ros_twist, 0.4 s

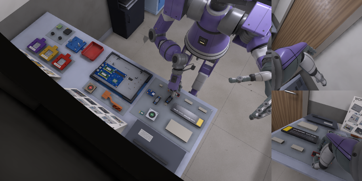R 307 29 23, 2 34 -94, 100 1 2, 17, tips 17 24 106, 17 70 108, 6 43 74, -10 40 66. L 486 247 576, 79 -56 -24, -56 -82 5, 96, tips 15 12 123, 21 -106 124, 4 -106 125, -13 -107 122. Base. Camera 848 133 1089, -35 -28 -90, -58 81 -3

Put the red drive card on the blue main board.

right_twist: {linear: {x: 0.001, y: 0.001, z: -0.034}, angular: {x: 0.00, y: 0.00, z: 0.00}}
right_gripper: {position: 0.018}
right_thumb: {thumb_x: 0.000, thumb_y: 0.000, thumb_z: 0.000}
right_index: {index_x: 0.000, index_y: 0.000, index_z: 0.000}
right_middle: {middle_x: 0.000, middle_y: 0.000, middle_z: 0.000}
right_ring: {ring_x: 0.000, ring_y: 0.000, ring_z: 0.000}
left_twist: {linear: {x: 0.000, y: 0.000, z: 0.000}, angular: {x: 0.00, y: 0.00, z: 0.00}}
left_gripper: {position: 0.096}
left_thumb: {thumb_x: 0.000, thumb_y: 0.000, thumb_z: 0.000}
left_index: {index_x: 0.000, index_y: 0.000, index_z: 0.000}
left_middle: {middle_x: 0.000, middle_y: 0.000, middle_z: 0.000}
left_ring: {ring_x: 0.000, ring_y: 0.000, ring_z: 0.000}
cmd_vel: {linear: {x: 0.000, y: 0.000}, angular: {z: 0.000}}
